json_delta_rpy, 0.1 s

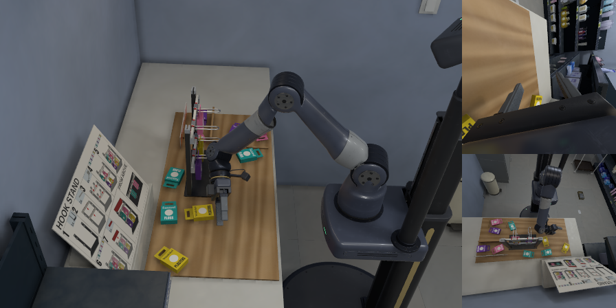R 515 102 110, -9 86 -51, -18 49 85, 70. Base. Camera 498 1147 1277, 0 -76 -65, -100 -2 3

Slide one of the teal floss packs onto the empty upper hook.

{"arm": {"position": {"x": 9.0, "y": 2.6, "z": 0.9}, "rotation": {"roll": -3.7, "pitch": -5.3, "yaw": 6.0}}}
